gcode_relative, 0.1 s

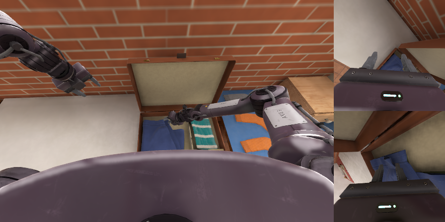R 456 -19 98, 21 60 -78, -25 -73 -63, 34. L 472 336 449, 27 -1 -96, 60 -78 18, 69. Base. Camera 122 -1 847, 48 -2 -88, -4 -100 0

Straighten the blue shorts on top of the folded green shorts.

T1 G91 G1 X-0.5 Y0.4 Z-1.4
